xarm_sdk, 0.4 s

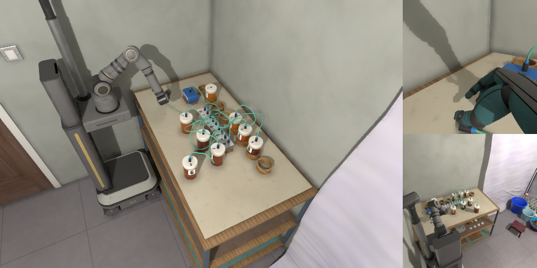R 432 34 83, -23 72 -66, 93 35 6, 15, tips 12 20 104, 13 58 105, 5 36 62. Base. Camera 58 -1353 1187, 30 61 -73, 90 -43 0
arm.set_servo_cartesian([432.3, 33.6, 83.3, 174.8, -48.8, 114.5])
arm.set_gripper_position(155)
arm.move_thumb(12.4, 20.1, 104.4)
arm.move_index(12.7, 58.3, 105.2)
arm.move_middle(4.8, 36.4, 61.9)
base.move(0.0, 0.0, 0.0)

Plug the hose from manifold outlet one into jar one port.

arm.set_servo_cartesian([433.9, 32.2, 39.3, 174.8, -48.8, 119.6])
arm.move_thumb(12.4, 20.2, 104.4)
arm.move_index(12.6, 57.8, 105.1)
arm.move_middle(4.7, 36.6, 62.2)
base.move(0.1, 0.0, 0.0)
